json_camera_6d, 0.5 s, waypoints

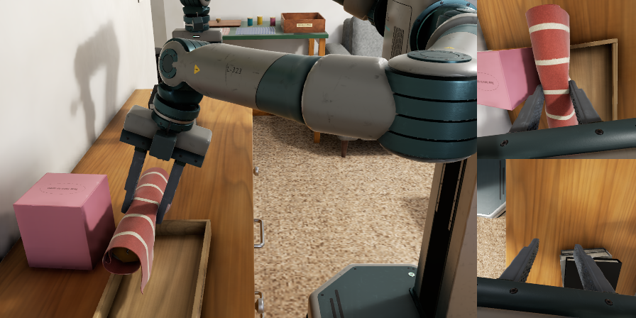R -106 -193 1293, 2 90 43, -100 0 4, 65. L -157 84 769, -34 85 41, 94 32 12, 45. Base. Camera 499, -2 -91 -42
{"right": {"position": [-0.106, -0.193, 1.293], "rotation": [-0.034, 0.426, -0.904, -0.999, 0.001, 0.038], "gripper": 0.065}, "left": {"position": [-0.157, 0.084, 0.769], "rotation": [0.031, -0.430, 0.902, 0.941, 0.317, 0.119], "gripper": 0.045}, "base": [0.000, 0.000, 0.000]}

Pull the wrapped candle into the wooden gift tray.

{"right": {"position": [-0.106, -0.193, 1.293], "rotation": [-0.034, 0.425, -0.904, -0.999, 0.001, 0.038], "gripper": 0.065}, "left": {"position": [-0.160, 0.127, 0.681], "rotation": [0.022, -0.423, 0.906, 0.939, 0.321, 0.127], "gripper": 0.036}, "base": [0.000, 0.000, 0.000]}
